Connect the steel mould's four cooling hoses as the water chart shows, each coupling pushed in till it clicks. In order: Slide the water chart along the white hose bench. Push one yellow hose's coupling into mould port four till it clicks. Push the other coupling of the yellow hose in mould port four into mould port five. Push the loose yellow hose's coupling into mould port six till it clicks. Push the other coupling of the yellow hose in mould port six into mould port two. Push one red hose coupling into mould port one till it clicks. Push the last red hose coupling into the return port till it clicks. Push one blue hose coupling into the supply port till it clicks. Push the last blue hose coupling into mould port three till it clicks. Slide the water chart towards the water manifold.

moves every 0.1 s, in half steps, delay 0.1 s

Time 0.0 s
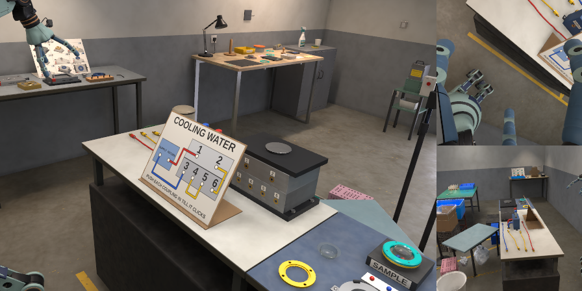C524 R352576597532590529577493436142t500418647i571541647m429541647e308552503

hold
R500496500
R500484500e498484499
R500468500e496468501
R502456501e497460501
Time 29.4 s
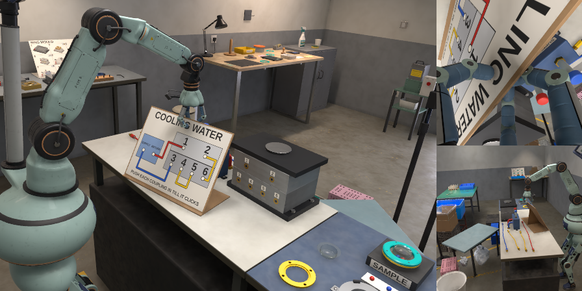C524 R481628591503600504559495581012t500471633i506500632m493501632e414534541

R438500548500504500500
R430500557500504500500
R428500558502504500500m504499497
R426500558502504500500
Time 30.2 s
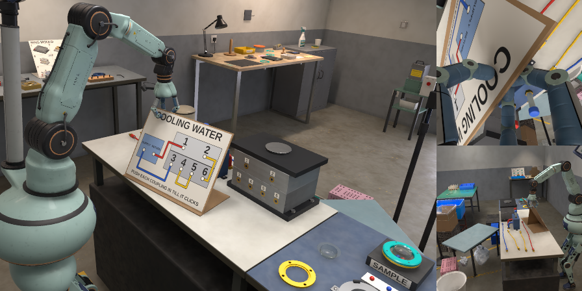C524 R449628616504600504564495577012t500471633i506500632m493501632e404532547

R426500558502504500500t500502499i493499495m507498495
R426500558501504502500t500503499i492498495
R428500558500504502500t500501499i493499495
R428500558500504500500t500501500i492499495m508498495
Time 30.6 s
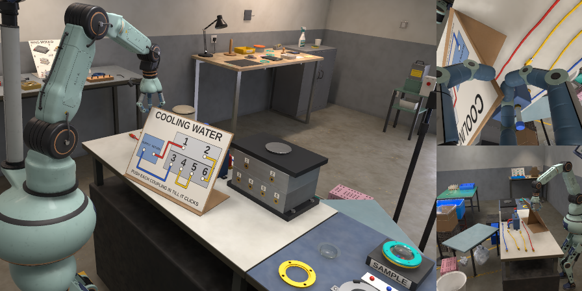C524 R435627628504600504566495575010t500473632i505499631m494501631e400534553

R426500556502504500500t500501500i493499495m507498495
R424500557501504502500t500502499m508498494
R426500558i492498494m508497494
R426500558500504500500t500502499i492498494m508497494
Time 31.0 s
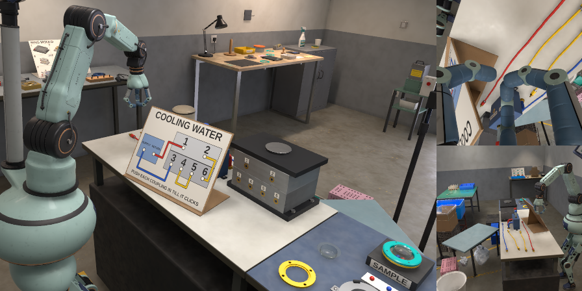C524 R416627642504600503568495573009t500475631i505498630m494500631e396537560

R428500558i492498493m509497493
R426500558502504500500t500502499i491498493
R426500556t500502499i491499493m509498492
R432500551501504502500t500502499i491499492
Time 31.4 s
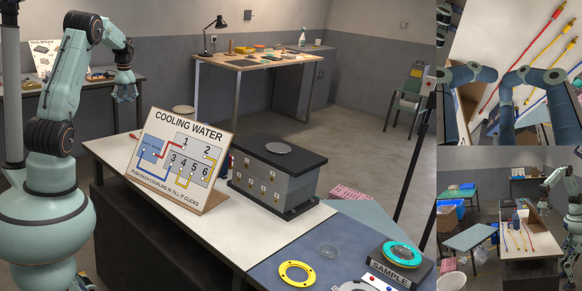C524 R402627653505600503571494571008t500477630i505496629m494498630e390542569

R441502547i490498492m510498492
R458506535500502500500t500504498i489498492m512497491
R472508520t500506503i503506504m498505504
R487506509
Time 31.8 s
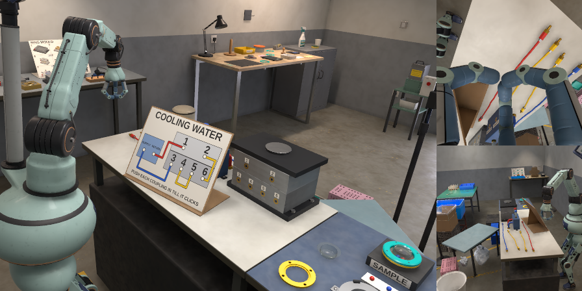C524 R390628662504600503572495569007t500480629i505495628m494497629e386547576

Rt500505503i503506504
Rt500506501
Rt500506500i500501501
Rt500505500i502502500m498502500
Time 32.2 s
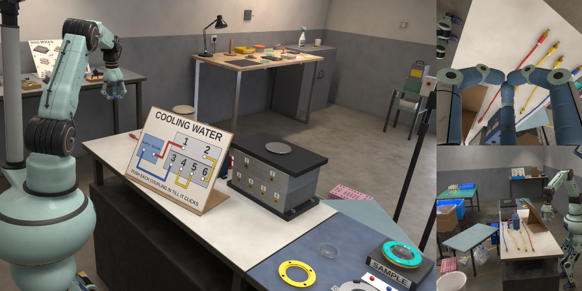C524 R389628663504600503572495569004t500487633i508502632m492502633e386547576

R501498496t500496500i508506500m492506500
R506492485500498500500t500483500i518512500m482511500
R511484472500494500500t500482500m484510500
R526478455500492500500
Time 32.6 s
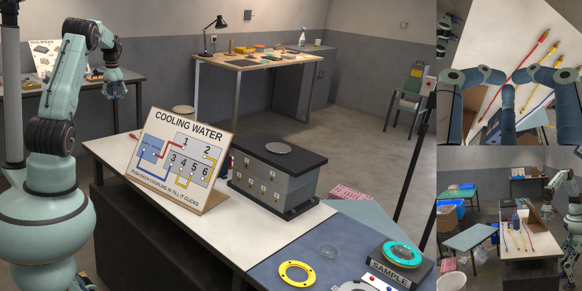C524 R390627661504600504571495570027t500479633i519509633m481509633e387544573

R541472444500490500500i504503500
R559470437500490502500
R575470432500492502500m500501500
R585474435
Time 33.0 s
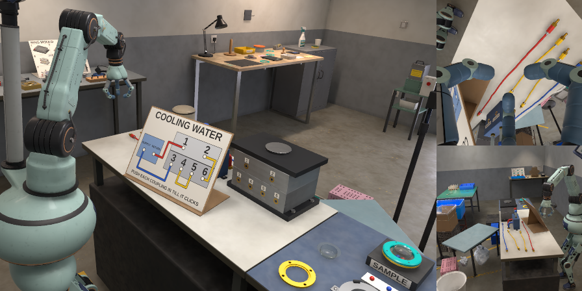C524 R403621646503600505565495575043t500471633i526514633m474514633e391536560

R590476438498496500500i499500500m501500500
R591480442
R595480443499498498500
R595480443
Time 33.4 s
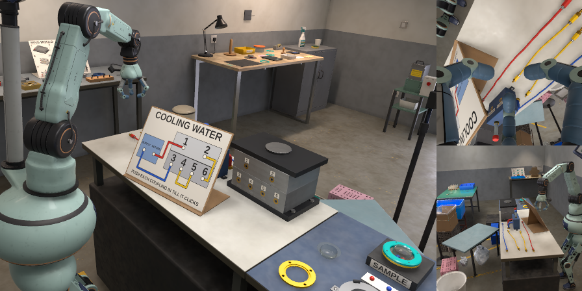C524 R423616633503600505564495577042t500471633i525514633m475514632e396532550

R595480443500498500500
R593482443
R593482443499498498500
R593486443
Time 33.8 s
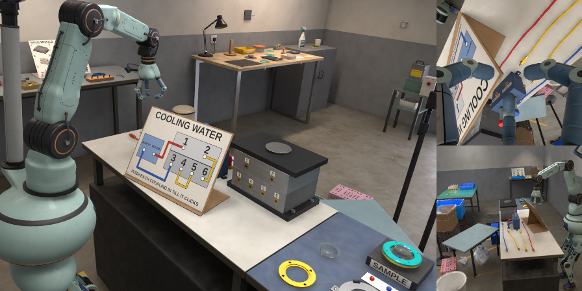C524 R444611620502600505562494578042t500471633i525514633m475514632e400530544

R595492441498498500500
R596498440
R593504441
R591512442
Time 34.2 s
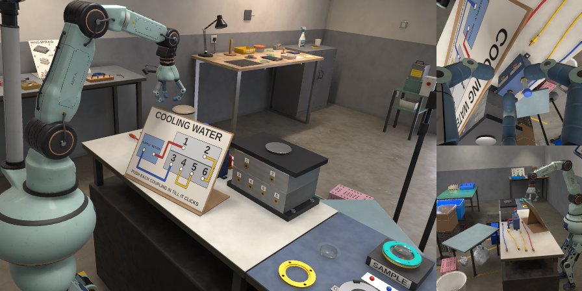C524 R464611607502600505562495579042t500471633i525514633m475514632e406531541

R587520441
R575524449
R562524458
R545518470
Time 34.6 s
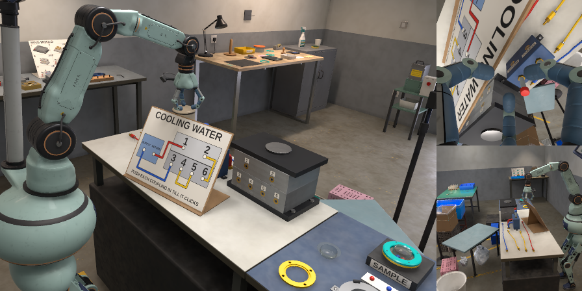C524 R480615596502600505562495579042t500471633i525514633m475514632e414533541

R530512481
R515506489
hold
hold
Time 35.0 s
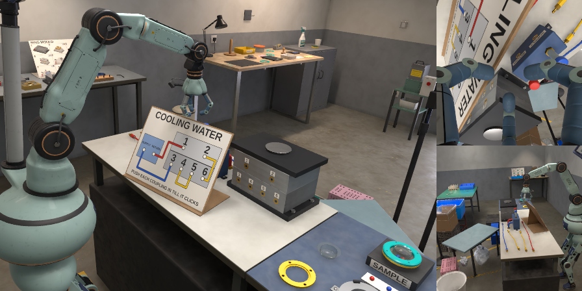C524 R485617593502600505562495579042t500471633i525514633m475514632e416534541

R500500500
R500502498
R496512493495498503500
R489524487488498507500
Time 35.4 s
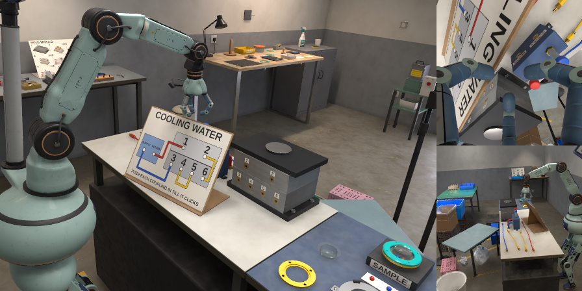C524 R485618592502600504562495579042t500471633i525514633m475514632e416534541

R487534484485500509500
R487536484485500509500
R487534486487500509500
R489530487490500508500
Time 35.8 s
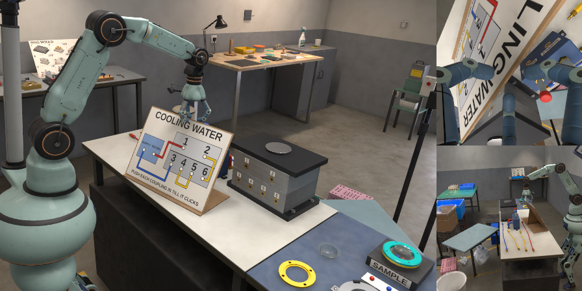C524 R482625588496600494561508579042t500471633i525514633m475514632e419537544

R494518492
R499506498
hold
hold
Rt500506500i496498500m504498500
